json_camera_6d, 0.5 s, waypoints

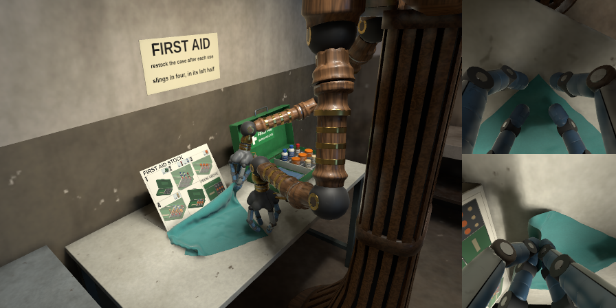R 35 154 1584, -18 98 12, 14 15 -98, 2, tips 0 -9 180, 8 3 183, -2 12 184, -11 -2 184. L 145 308 1354, 10 92 38, 43 30 -85, 46, tips 0 33 179, 33 0 179, 0 -33 178, -33 0 179. Base. Camera 1678, -5 -92 -40
{"right": {"position": [0.035, 0.154, 1.584], "rotation": [0.974, 0.163, 0.159, 0.136, 0.147, -0.980], "gripper": 0.002, "thumb": [0.000, -0.009, 0.180], "index": [0.008, 0.003, 0.183], "middle": [-0.002, 0.012, 0.184], "ring": [-0.011, -0.002, 0.184]}, "left": {"position": [0.145, 0.308, 1.354], "rotation": [0.899, -0.247, 0.363, 0.427, 0.303, -0.852], "gripper": 0.046, "thumb": [0.000, 0.033, 0.179], "index": [0.033, 0.000, 0.179], "middle": [0.000, -0.033, 0.178], "ring": [-0.033, 0.000, 0.179]}, "base": [0.000, 0.000, 0.000]}

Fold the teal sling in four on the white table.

{"right": {"position": [0.034, 0.154, 1.584], "rotation": [0.974, 0.163, 0.160, 0.136, 0.149, -0.980], "gripper": 0.000, "thumb": [0.000, 0.017, 0.162], "index": [-0.035, 0.000, 0.153], "middle": [0.000, -0.033, 0.153], "ring": [0.034, 0.000, 0.153]}, "left": {"position": [0.148, 0.326, 1.362], "rotation": [0.899, -0.247, 0.363, 0.427, 0.302, -0.852], "gripper": 0.046, "thumb": [0.000, 0.032, 0.179], "index": [0.033, 0.000, 0.178], "middle": [0.000, -0.033, 0.178], "ring": [-0.033, 0.000, 0.179]}, "base": [0.000, 0.000, 0.000]}
